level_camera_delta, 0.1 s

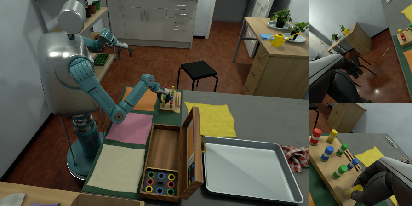R 63 858 1005, 0 100 0, 99 0 13, 11, tips 15 34 124, 21 60 125, 4 59 126. L -218 700 1335, 8 100 4, -91 9 -41, 70, tips 15 -4 125, 21 -89 126, 4 -89 125. Base. Camera 927, 0 66 75, 100 0 0

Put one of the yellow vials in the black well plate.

R500491500500500500489t501510497i499493498m500495498 L500500500500500500501t500500500i500500499m500500501
